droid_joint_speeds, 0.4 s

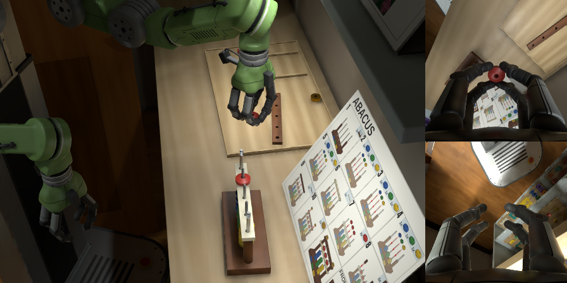R joints -8 -67 34 128 142 115 87, 168 -185 42, 0 0 -100, 46 89 0, 30, tips 18 -23 146, 18 23 147, -18 23 147, -18 -23 147. L joints -14 -12 86 39 62 -151 -41, 498 96 194, -1 1 -100, 47 88 0, 9, tips 19 13 146, 18 -13 146, -18 -7 144, -18 8 144. Torso joints 707. Base. Camera 721 -855 982, -24 71 -66, 96 29 -4

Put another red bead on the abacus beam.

[0.00, 0.00, 0.00, 0.00, 0.00, 0.00, 0.00, 0.76, 0.000, 0.000, 0.000, 0.000, 0.000, 0.000, 0.000, 0.000, 0.000, 0.000, 0.000, 0.000, -0.55, 0.81, -0.63, -0.27, -0.18, 0.22, -0.39, 1.00, 0.000, 0.000, 0.000, 0.000, 0.000, 0.000, 0.000, 0.000, 0.000, 0.000, 0.000, 0.003, 0.000, 0.000, 0.000, 0.000]
